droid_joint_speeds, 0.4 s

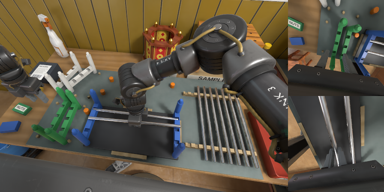R joints 94 -18 -118 92 -63 3 -71, 390 78 128, 1 -3 -100, 100 2 0, 13. L joints 114 75 -121 117 -81 1 -49, 385 499 230, 0 1 -100, 1 -100 -1, 43. Torso joints 852. Base. Head 9 54. Camera 123 11 718, 57 9 -81, 15 -99 0

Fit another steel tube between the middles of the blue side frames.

[-0.03, 0.03, -0.02, 0.01, 0.04, -0.05, -0.02, 1.00, 0.00, -0.01, 0.00, 0.00, 0.00, 0.00, 0.01, 0.61, 0.000, 0.000, 0.000, 0.000, 0.00, 0.00]
